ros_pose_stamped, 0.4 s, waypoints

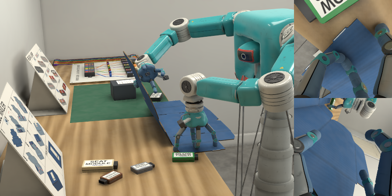R 508 -73 965, 2 99 -12, 38 10 92, 95, tips 0 -54 123, 54 0 123, 0 54 123, -56 0 123. L 405 306 812, -2 0 -100, 100 6 -2, 124, tips 0 71 122, 5 0 121, 0 -66 123, -4 0 121. Base. Camera 713 1724 1372, -10 -96 -26, -99 12 -4
right_pose: {position: {x: 0.5079, y: -0.0728, z: 0.9650}, orientation: {x: -0.152, y: -0.733, z: -0.651, w: 0.123}}
right_gripper: {position: 0.0954}
right_thumb: {thumb_x: 0.0000, thumb_y: -0.0543, thumb_z: 0.1230}
right_index: {index_x: 0.0544, index_y: 0.0000, index_z: 0.1234}
right_middle: {middle_x: 0.0000, middle_y: 0.0545, middle_z: 0.1234}
right_ring: {ring_x: -0.0564, ring_y: 0.0000, ring_z: 0.1230}
left_pose: {position: {x: 0.4047, y: 0.3057, z: 0.8124}, orientation: {x: -0.685, y: -0.728, z: 0.008, w: 0.008}}
left_gripper: {position: 0.1236}
left_thumb: {thumb_x: 0.0000, thumb_y: 0.0709, thumb_z: 0.1225}
left_index: {index_x: 0.0046, index_y: 0.0000, index_z: 0.1205}
left_middle: {middle_x: 0.0000, middle_y: -0.0661, middle_z: 0.1231}
left_ring: {ring_x: -0.0039, ring_y: 0.0000, ring_z: 0.1205}
base: {forward: 0.0000, left: 0.0000, turn_left: 0.000}

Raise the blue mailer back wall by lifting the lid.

right_pose: {position: {x: 0.4460, y: -0.0857, z: 0.9550}, orientation: {x: 0.035, y: -0.783, z: -0.621, w: 0.004}}
right_thumb: {thumb_x: 0.0000, thumb_y: -0.0549, thumb_z: 0.1235}
right_index: {index_x: 0.0548, index_y: 0.0000, index_z: 0.1235}
right_middle: {middle_x: 0.0000, middle_y: 0.0548, middle_z: 0.1235}
right_ring: {ring_x: -0.0525, ring_y: 0.0000, ring_z: 0.1230}
left_pose: {position: {x: 0.4016, y: 0.3061, z: 0.7998}, orientation: {x: -0.685, y: -0.729, z: 0.011, w: 0.013}}
left_gripper: {position: 0.1202}
left_thumb: {thumb_x: 0.0000, thumb_y: 0.0679, thumb_z: 0.1235}
left_index: {index_x: -0.0017, index_y: 0.0000, index_z: 0.1173}
left_middle: {middle_x: 0.0000, middle_y: -0.0662, middle_z: 0.1233}
left_ring: {ring_x: 0.0011, ring_y: 0.0000, ring_z: 0.1173}
base: {forward: -0.0002, left: 0.0000, turn_left: 0.000}
